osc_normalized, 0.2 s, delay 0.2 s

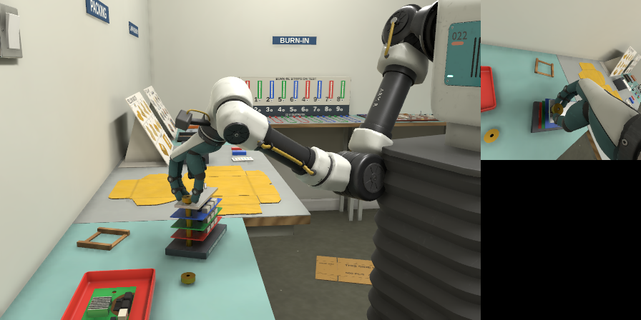R 499 -280 929, 1 1 -100, 41 -91 0, 19, tips 14 30 124, 24 64 125, 6 63 124, -10 43 56, -22 42 51. Base. Camera 757 500 1190, -42 -88 -22, -90 43 0

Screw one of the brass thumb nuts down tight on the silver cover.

[0.003, 0.001, -0.002, 0.004, 0.010, -0.052, 0.92, 0.000, 0.000, 0.000, 0.000, 0.000, 0.000, 0.000, 0.000, 0.000, 0.000, 0.000, 0.000, 0.000, 0.000, 0.000, 0.000, 0.000, 0.000]
